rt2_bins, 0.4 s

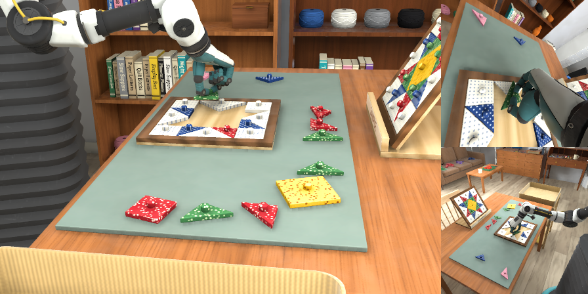R 508 -348 52, -1 0 -100, 77 64 -1, 3, tips 18 34 106, 19 58 108, 6 44 64, -10 42 57, -22 41 52. Base. Camera 332 -1500 414, 15 91 -39, 98 -18 -3

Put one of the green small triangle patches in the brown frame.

0 140 57 128 129 128 95 255 128 128 128 128 128 128 128 128 128 128 128 128 128 128 128 128 128 128
